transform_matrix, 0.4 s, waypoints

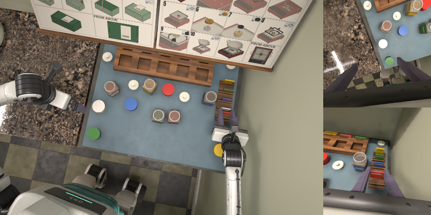R 651 -415 124, 71 14 -69, 18 -98 0, 43. L 439 174 280, 0 0 -100, 0 -100 0, 128. Base. Camera 423 -197 1158, 14 5 -99, 36 -93 1
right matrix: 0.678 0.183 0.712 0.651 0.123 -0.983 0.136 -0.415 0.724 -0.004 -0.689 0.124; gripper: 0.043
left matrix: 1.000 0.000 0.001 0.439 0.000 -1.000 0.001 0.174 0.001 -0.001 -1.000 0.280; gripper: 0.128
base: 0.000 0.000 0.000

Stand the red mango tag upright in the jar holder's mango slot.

right matrix: 0.680 0.182 0.711 0.723 0.124 -0.983 0.133 -0.344 0.723 -0.002 -0.691 0.145; gripper: 0.033
left matrix: 1.000 0.000 0.000 0.440 0.000 -1.000 0.000 0.175 0.000 0.000 -1.000 0.279
